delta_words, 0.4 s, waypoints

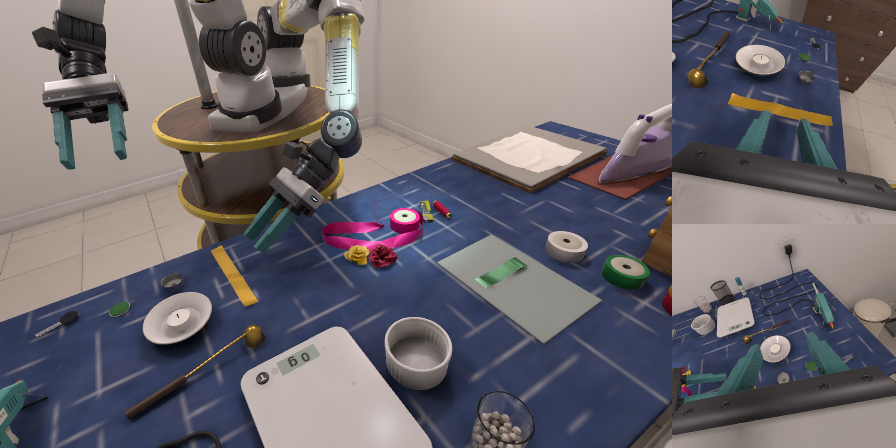R -403 211 533, 29 55 -78, -94 0 -35, 65. L -183 414 554, -68 59 -45, -55 0 83, 41. Camera 469, -4 57 82, 100 7 0

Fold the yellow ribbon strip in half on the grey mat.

R right 0 L left 49 down 23 near 30 tipaway 0
